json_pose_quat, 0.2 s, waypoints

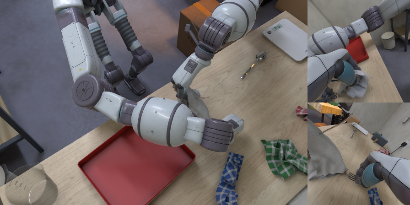R 903 -34 870, 0 1 -100, -4 100 1, 0, tips 20 50 153, 30 59 152, 7 56 149. L 688 -69 944, 1 0 -100, -26 97 0, 0, tips 19 -46 154, 30 -63 155, 5 -59 154. Base. Camera 1069 -467 1790, -41 29 -87, 58 82 0
{"right": {"position": [0.903, -0.034, 0.870], "rotation": [0.002, -0.018, 1.000, 0.003], "gripper": 0.000, "thumb": [0.020, 0.050, 0.153], "index": [0.030, 0.059, 0.152], "middle": [0.007, 0.056, 0.149]}, "left": {"position": [0.688, -0.069, 0.944], "rotation": [0.002, -0.130, 0.991, -0.002], "gripper": 0.000, "thumb": [0.019, -0.046, 0.154], "index": [0.030, -0.063, 0.155], "middle": [0.005, -0.059, 0.154]}, "base": [0.000, 0.000, 0.000]}

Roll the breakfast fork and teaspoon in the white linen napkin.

{"right": {"position": [0.905, -0.037, 0.841], "rotation": [0.001, -0.018, 1.000, 0.001], "thumb": [0.026, 0.084, 0.137], "index": [0.029, 0.043, 0.145], "middle": [0.007, 0.055, 0.150]}, "left": {"position": [0.688, -0.068, 0.948], "thumb": [0.026, -0.084, 0.137], "index": [0.028, -0.039, 0.143], "middle": [0.007, -0.049, 0.148]}}
